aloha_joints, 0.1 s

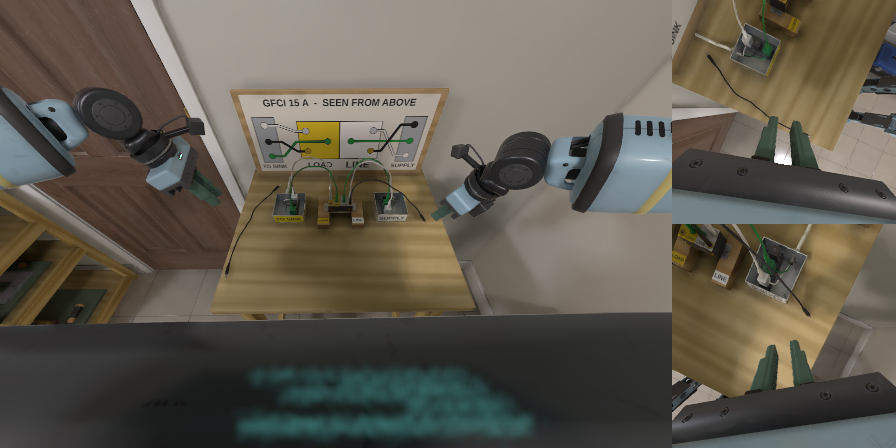R joints 121 58 -123 114 84 -52 20, 471 -269 135, 28 19 -94, 60 -80 2, 18. L joints 113 59 -103 102 107 -69 -39, 479 267 196, 8 -34 -94, -98 -20 -1, 18. Torso joints 499. Base. Head -1 52. Camera 112 -1 557, 61 -1 -79, -2 -100 0
[1.972, 1.025, -1.798, 1.774, 1.876, -1.202, -0.689, 0.16, 2.118, 1.011, -2.154, 1.991, 1.475, -0.909, 0.343, 0.16, 0.499, 0.000, 0.000, 0.000, -0.021, 0.910]

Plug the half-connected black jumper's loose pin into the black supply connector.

[1.972, 1.024, -1.798, 1.773, 1.876, -1.202, -0.689, 0.16, 2.072, 0.991, -2.156, 1.926, 1.440, -0.848, 0.202, 0.16, 0.499, 0.000, 0.000, 0.000, -0.022, 0.910]
